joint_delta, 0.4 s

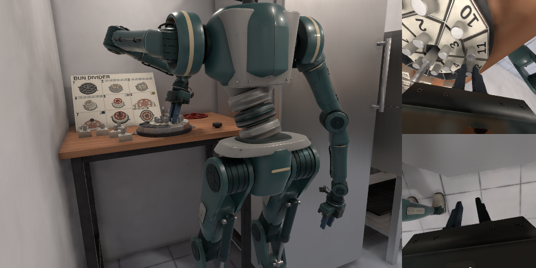R joints -9 29 -57 22 16 15 -138, 77 -428 442, 24 2 -97, 7 -100 0, 30. L joints 101 30 -118 113 -85 87 11, 363 173 943, -14 33 -93, -93 -37 0, 15. Torso joints 440. Base. Camera -743 468 1131, 91 -35 -22, -36 -93 -4

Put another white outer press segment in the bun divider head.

R500500500499500500500500 L498499499499498498500515 B500500500
